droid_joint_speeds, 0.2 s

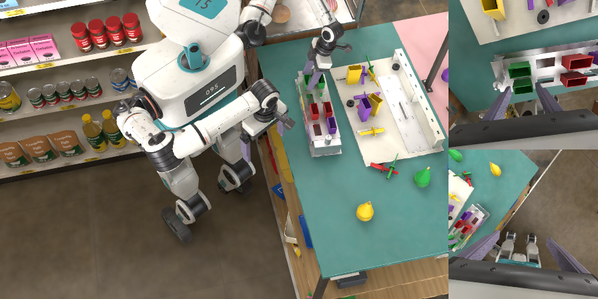R joints 122 10 -89 90 -59 96 -98, 373 14 367, 0 0 -100, 0 -100 0, 128. L joints 48 122 -81 128 106 -63 -124, 156 445 102, -13 -22 -97, 83 -56 1, 66. Torso joints 375. Base. Camera 964 -540 1728, -42 29 -86, 64 76 -6

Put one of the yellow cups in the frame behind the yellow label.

[0.00, -0.01, 0.00, -0.01, 0.00, 0.00, 0.00, 0.00, 0.10, 0.18, 0.37, -0.10, 0.29, -0.42, -0.15, 0.48, 0.000, 0.000, 0.000, 0.00]
